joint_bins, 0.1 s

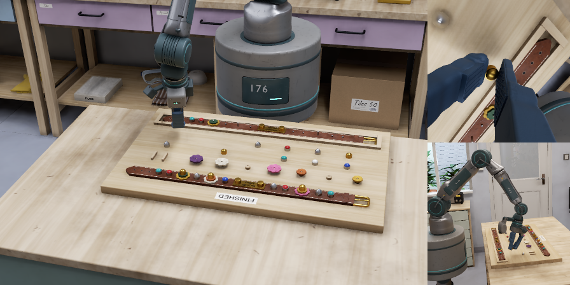R joints 24 42 109 -16 45 -113, 423 -231 72, -32 -7 -95, -93 -17 32, 14. Torso joints 264. Camera 1890 63 888, -85 -11 -51, -11 99 -3

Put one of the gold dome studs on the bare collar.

124 124 136 132 125 136 35 128
